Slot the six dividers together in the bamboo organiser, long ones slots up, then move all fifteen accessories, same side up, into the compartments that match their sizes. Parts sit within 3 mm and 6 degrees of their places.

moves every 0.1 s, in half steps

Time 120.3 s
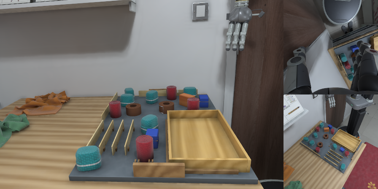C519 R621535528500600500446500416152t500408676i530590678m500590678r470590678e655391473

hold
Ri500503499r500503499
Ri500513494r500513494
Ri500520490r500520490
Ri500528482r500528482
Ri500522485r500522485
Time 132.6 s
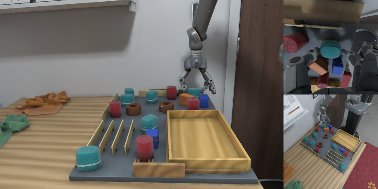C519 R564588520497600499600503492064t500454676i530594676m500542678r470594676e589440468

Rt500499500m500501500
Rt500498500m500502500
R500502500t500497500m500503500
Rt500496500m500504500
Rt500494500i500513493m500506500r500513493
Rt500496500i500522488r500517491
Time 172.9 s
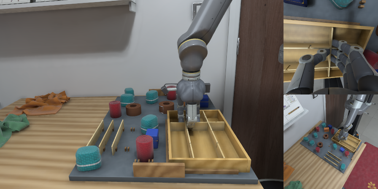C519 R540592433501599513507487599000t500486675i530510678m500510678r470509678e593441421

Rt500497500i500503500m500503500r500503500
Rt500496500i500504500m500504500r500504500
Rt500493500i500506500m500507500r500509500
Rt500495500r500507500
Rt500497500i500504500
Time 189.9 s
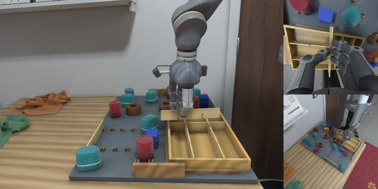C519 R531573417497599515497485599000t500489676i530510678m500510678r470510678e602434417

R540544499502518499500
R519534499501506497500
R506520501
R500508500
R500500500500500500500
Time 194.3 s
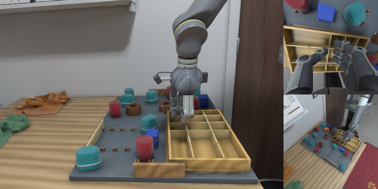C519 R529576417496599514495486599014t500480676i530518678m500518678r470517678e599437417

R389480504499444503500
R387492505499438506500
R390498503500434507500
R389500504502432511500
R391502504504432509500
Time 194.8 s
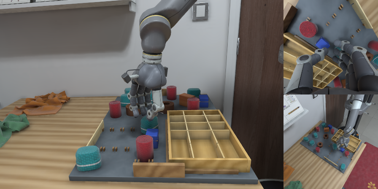C519 R497574418485598510441483579014t500480676i530518678m500518678r470517678e585447427

R393502503507432510500
R390502503508434512500
R389504501508438512500
R392512502508444512500
R397522503508452512500
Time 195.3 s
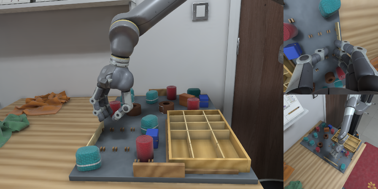C519 R466575420473596505408473529014t500480676i530518678m500517678r470517678e572466435

R417540504507464510500
R442554501505476507500
R467550498503488505500
R486534497501496504500
R498516497
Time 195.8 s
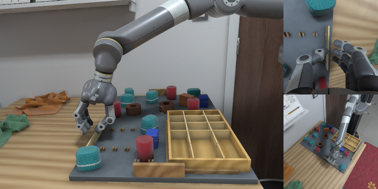C519 R452585420469595503406468509014t500480676i530518678m500517678r470517678e566488436

hold
hold
hold
R500510500
R500518500
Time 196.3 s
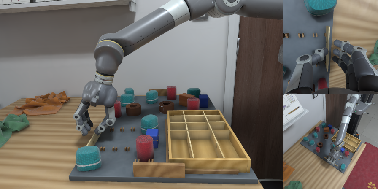C519 R452587420468595503406468509014t500480676i530518678m500517678r470517678e566488437

R500526500
R500526500
R502524499
R500514500t500505500i500496500m500496500r500496500
R500504500i500495500r500495500
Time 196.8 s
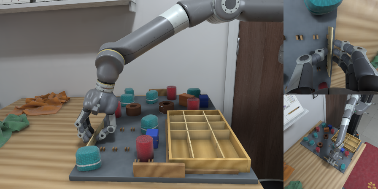C519 R452593420468595503406468509013t500481676i530517678m500517678r470517678e565493436

Rt500506500i500495500m500495500
Rt500506500i500495500m500495500r500495500
R500500500t500506500i500495500m500495500r500495500
Rt500501500i500495500m500495500r500495500
Rt500506497i500497499m500498499r500498499
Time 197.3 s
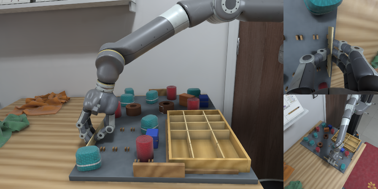C519 R452593420468595503406468509002t500486677i530511679m500511679r470511679e565493436

Rt500517491i500492496m500493496r500493496
Rt500527485i500488494m500488494r500488494
Rt500529483i500486493m500486493r500486493
Rt500528485m500487494
hold
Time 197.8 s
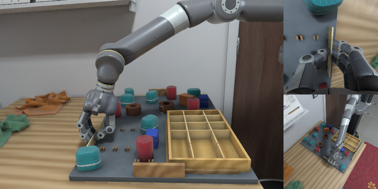C519 R452593420468595503406468509000t500488675i530509678m500510677r470510677e565493436

Rr500487494
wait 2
R498482501
R500464500
R506438498499502503500
R517424496500506500500
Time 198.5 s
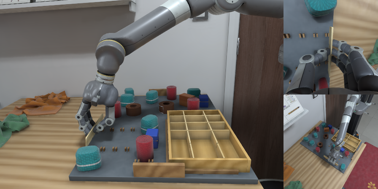C519 R453583420467594503406467510000t500488675i530509677m500510677r470510677e566486436

R543424488501516497500
R568440479501528497500e536398478
R589460475499542496500
R602478471498552494500
R604492472498558494500
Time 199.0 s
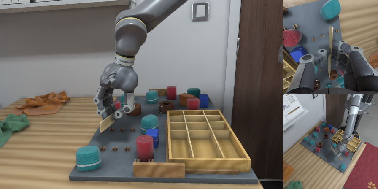C519 R475571414472595512415470543000t500488675i530509677m500510677r470510677e577460428

R603498470498560494500
R600500472498562494500
R598500473498564494500
R598502473498564494500
R600502472498564494500
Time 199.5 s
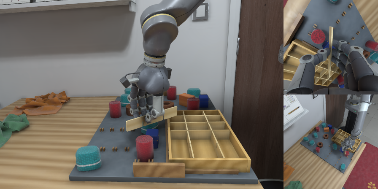C519 R503571406486597522454474585000t500488675i530509677m500510677r470510677e589449414

R600500472497562495500
R602502471496558498500
R603508473496554498500
R601516474498550497500
R580532479498538497500
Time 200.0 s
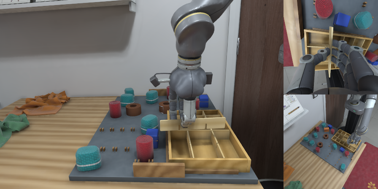C519 R531574398499598521502479598000t500488675i530509677m500510677r470510677e602441405

R555544484499522498500
R532542493501512497500
R512530496
hold
R501504502
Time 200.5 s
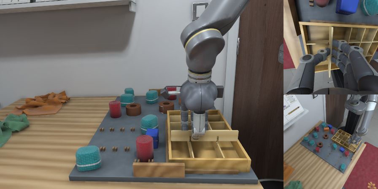C519 R536582396501598522509478597000t500488675i530509677m500510677r470510677e602444402

hold
hold
R498500501495500496500
R498502501493500493500
R499506503495500493500
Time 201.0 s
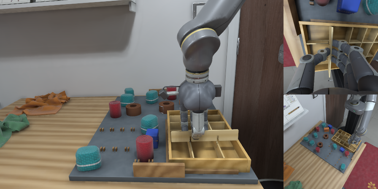C519 R536582397505598518508481598000t500488675i530509677m500510677r470510677e600444404

R500512500
R497510499
R496504501
R498504501499500503500
R501506502499500506500
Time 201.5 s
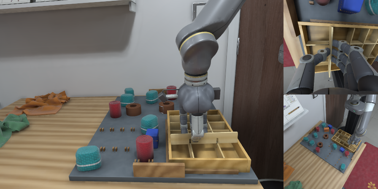C519 R536584397504598518509482598000t500488675i530509677m500510677r470510677e599445404

R503510501500500507500
R503516501
R501522502501500502500
R501524502
R502522499
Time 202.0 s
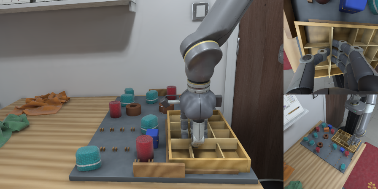C519 R536590397501598519509481598000t500488675i530509677m500510677r470510677e599447402

R502520499
R500514500
R500508500
hold
hold
Rt500514493i500493497m500494497r500493497
